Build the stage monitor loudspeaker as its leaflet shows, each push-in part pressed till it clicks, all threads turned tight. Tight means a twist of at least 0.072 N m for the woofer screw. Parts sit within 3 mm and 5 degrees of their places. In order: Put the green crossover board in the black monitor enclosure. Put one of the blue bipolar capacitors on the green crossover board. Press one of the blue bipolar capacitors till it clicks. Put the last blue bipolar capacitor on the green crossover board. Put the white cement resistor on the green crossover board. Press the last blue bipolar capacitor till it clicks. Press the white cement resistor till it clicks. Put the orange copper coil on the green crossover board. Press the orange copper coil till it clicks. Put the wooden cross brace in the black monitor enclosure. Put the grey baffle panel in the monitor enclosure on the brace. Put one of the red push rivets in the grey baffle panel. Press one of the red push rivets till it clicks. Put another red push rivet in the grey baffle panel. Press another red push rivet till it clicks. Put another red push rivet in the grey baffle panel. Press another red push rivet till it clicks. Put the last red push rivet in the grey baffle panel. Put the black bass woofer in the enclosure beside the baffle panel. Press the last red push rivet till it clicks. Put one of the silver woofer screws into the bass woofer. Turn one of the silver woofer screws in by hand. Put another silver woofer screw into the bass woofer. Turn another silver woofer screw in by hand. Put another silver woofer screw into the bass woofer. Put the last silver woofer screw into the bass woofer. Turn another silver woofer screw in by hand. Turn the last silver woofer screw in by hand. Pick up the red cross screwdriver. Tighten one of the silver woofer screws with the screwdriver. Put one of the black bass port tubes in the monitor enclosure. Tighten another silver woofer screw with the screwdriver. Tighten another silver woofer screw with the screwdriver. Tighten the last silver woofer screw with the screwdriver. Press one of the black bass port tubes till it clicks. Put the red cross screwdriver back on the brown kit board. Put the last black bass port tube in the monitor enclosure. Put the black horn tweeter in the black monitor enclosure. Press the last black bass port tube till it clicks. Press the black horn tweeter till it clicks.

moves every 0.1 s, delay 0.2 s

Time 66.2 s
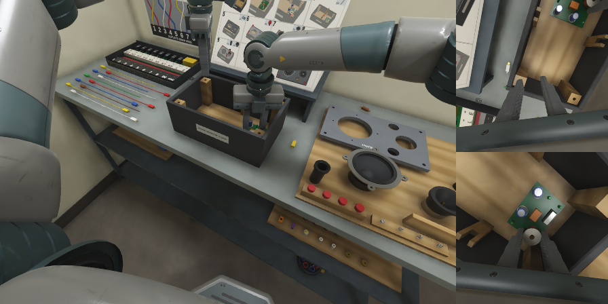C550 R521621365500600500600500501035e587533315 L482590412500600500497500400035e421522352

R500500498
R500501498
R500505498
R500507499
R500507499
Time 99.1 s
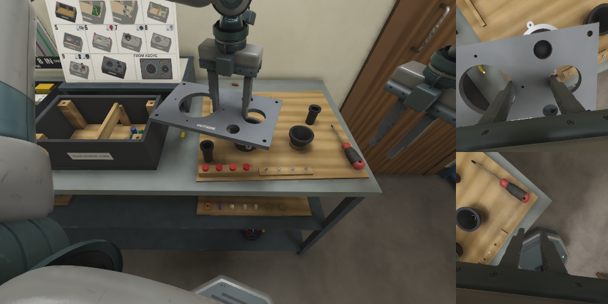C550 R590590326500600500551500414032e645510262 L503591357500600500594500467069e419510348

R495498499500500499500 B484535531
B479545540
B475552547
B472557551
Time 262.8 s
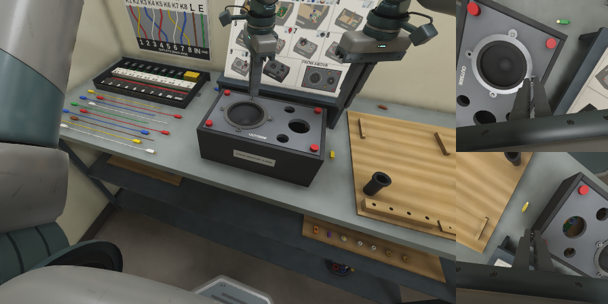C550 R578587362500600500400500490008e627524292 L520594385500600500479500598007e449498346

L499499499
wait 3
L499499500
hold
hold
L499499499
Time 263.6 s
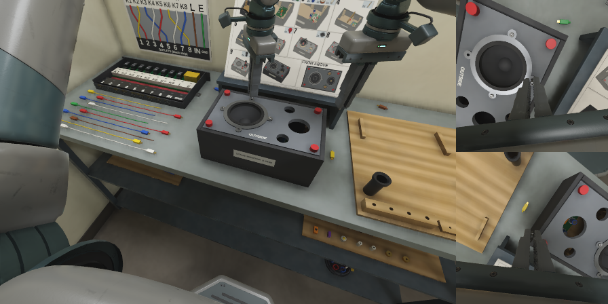C550 R578587362500600500400500490008e627524292 L520594385500600500479500598007e449499346

hold
hold
L500500498
L500501498
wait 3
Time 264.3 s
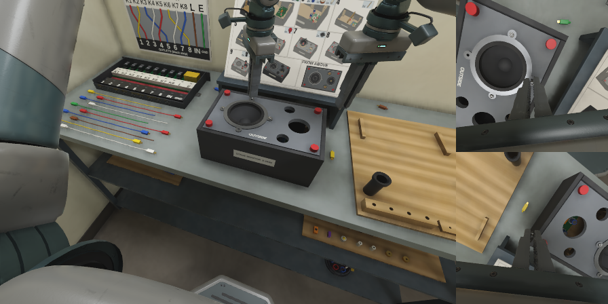C550 R578587362500600500400500490008e627524292 L520595385500600500479500598007e449499346

L499500499
L500501499
L500504499
L500506499
L499505499
hold
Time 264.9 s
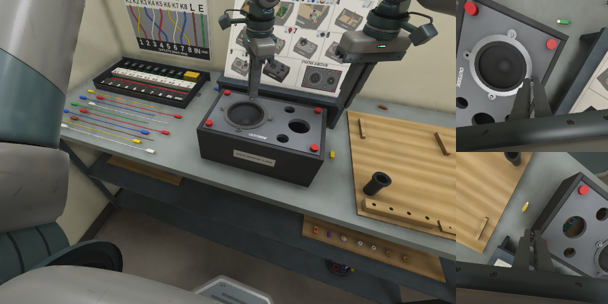C550 R578587362500600500400500490008e627524292 L520595385500600500479500598007e449499346

hold
L499502499
L499499499
L499496499
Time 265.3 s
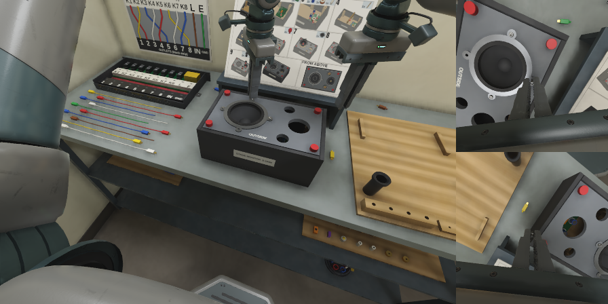C550 R578587362500600500400500490008e627524293 L520595386500600500479500598007e449500347

L499493499
L500492499
hold
hold
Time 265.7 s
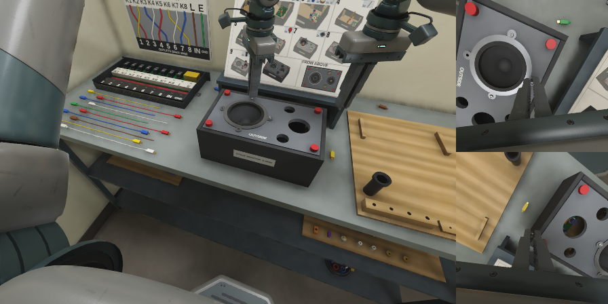C550 R578587362500600500400500490008e627524292 L520594385500600500479500598007e449499346

hold
hold
L499501499
L499502499
L499504499
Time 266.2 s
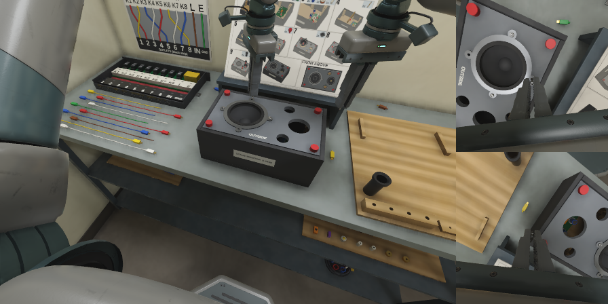C550 R578587362500600500400500490008e627524292 L520594385500600500479500598007e449499346

L499505499
L500506499
L500506499
L500504499
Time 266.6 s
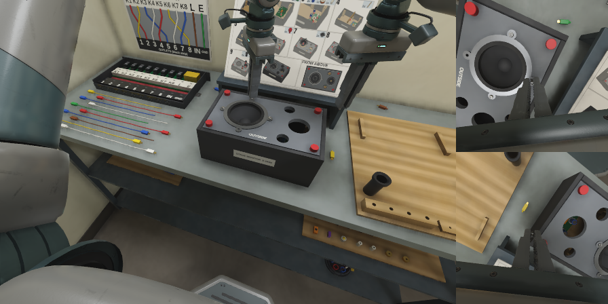C550 R578587362500600500400500490008e627524292 L520595385500600500479500598007e449499346

hold
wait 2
L500501499
L500503499
L500504498
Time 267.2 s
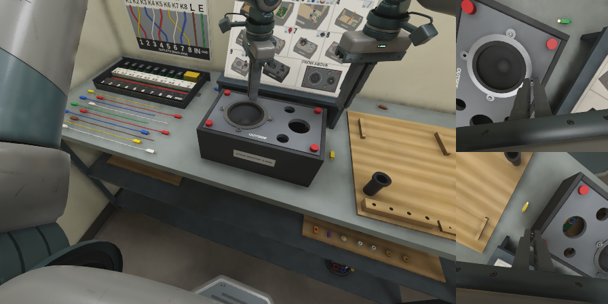C550 R578587362500600500400500490008e627524292 L520597385500600500479500598007e449500347

L500503498500503500500
L500501499501523500500e500507504
L500501499500545500500
L500501499500561500500e492519510
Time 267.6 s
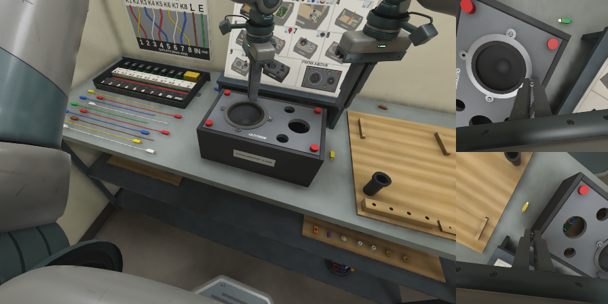C550 R578587362500600500400500490008e627524292 L520598385500600500479500598007e449501347

L499501499500567500500
L499501499500569500500e492521510
L499501499499569500500
L499501499499569500500e495521509
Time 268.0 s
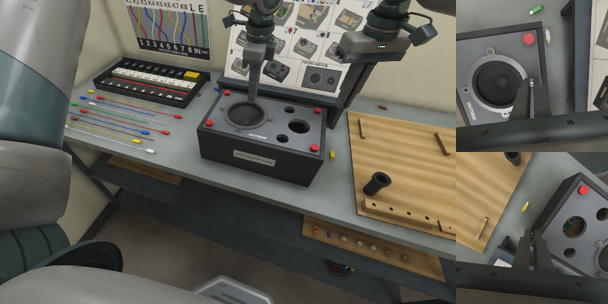C550 R578587362500600500400500490008e627524292 L520598385500600500540500592007e446505350

L499501499499569500500
L499501499500569500500e496518507
L499501499500569500500
L499501499500568500500e498516506
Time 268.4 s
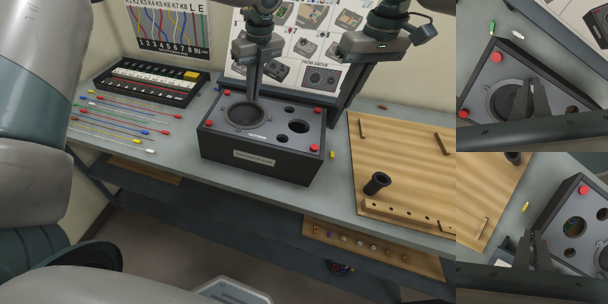C550 R578587362500600500400500490008e627524292 L520598385500600500595500532007e443512352

L499501499500568500500
L499501499500569500500e499514505
L499501499500569500500
L499501499500569500500
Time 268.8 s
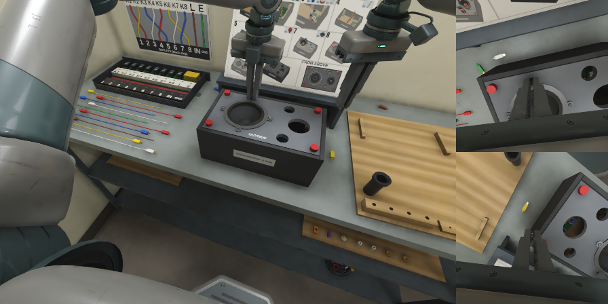C550 R578587362500600500400500490008e627524292 L520598385500600500588500452007e441517354

L499501499500569500500e499516505
L499501499500569500500
L499500499500569500500e501513504
L499500499500568500500
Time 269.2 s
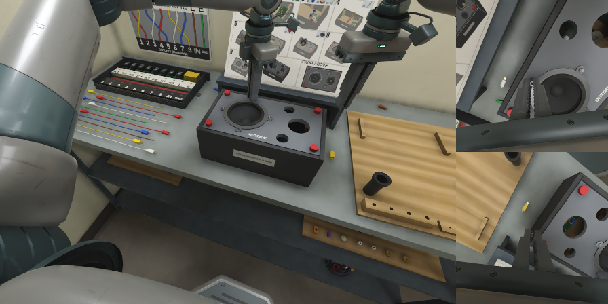C550 R578587362500600500400500490008e627524292 L520598385500600500523500403007e440521356

L499500499500569500500e501511503
L499500499500568500500
L499500499500568500500
L499500499500568500500e501512503
